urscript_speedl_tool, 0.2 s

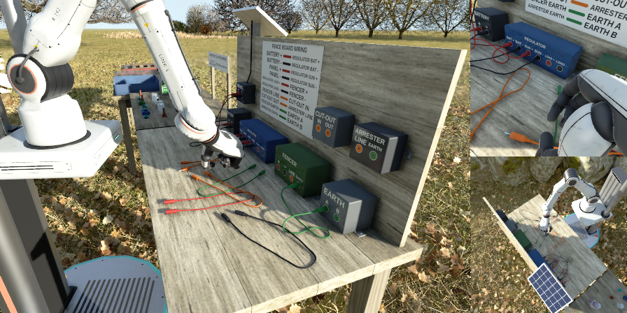R -61 440 883, -21 92 33, 81 -2 59, 9, tips 24 45 155, 25 88 156, 9 62 105, -14 57 94, -31 55 84. Base. Camera 495, 0 42 91, 100 0 0

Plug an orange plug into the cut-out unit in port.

speedl(in_tool([0.013, -0.018, 0.050, 0.22, 0.10, -0.25]), a=5)
rq_move(239)
set_thumb([0.000, 0.000, 0.000])
set_index([0.000, 0.000, 0.000])
set_middle([0.000, 0.000, 0.000])
set_ring([0.000, 0.000, 0.000])
set_little([0.000, 0.000, 0.000])
set_base([0.000, 0.000, 0.00])
